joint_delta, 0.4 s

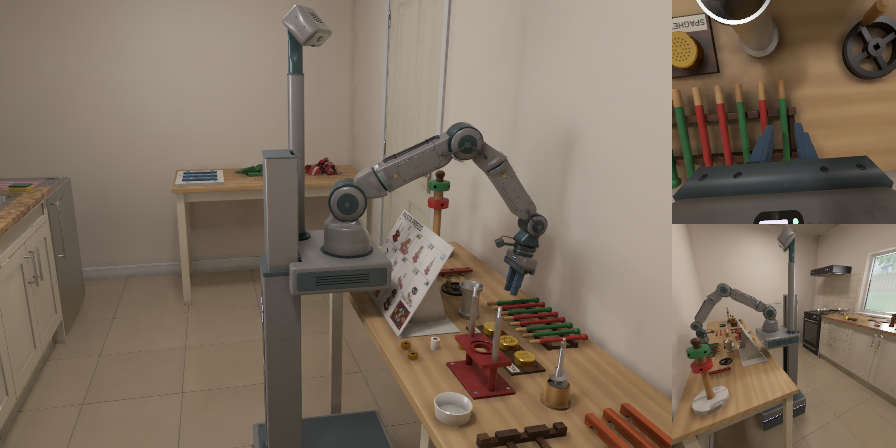R joints 13 56 5 87 -8 49 -4, 582 -92 65, -21 0 -98, -1 100 0, 29. Torso joints 608. Base. Camera -287 -1566 760, 19 94 -29, 98 -19 1

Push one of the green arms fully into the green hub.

R497528496491499479503500 B500500500
